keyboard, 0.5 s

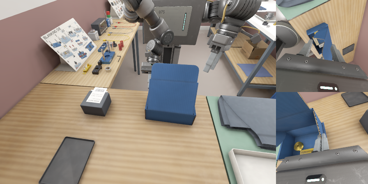R 39 448 502, -15 56 -82, -98 1 19, 2. L 267 312 447, -25 94 -21, -65 -33 -68, 62. Base. Camera 578, -4 69 72, 100 5 0

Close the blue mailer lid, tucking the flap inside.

R> x2 L> a108 r18 s11 i27 q24 j5
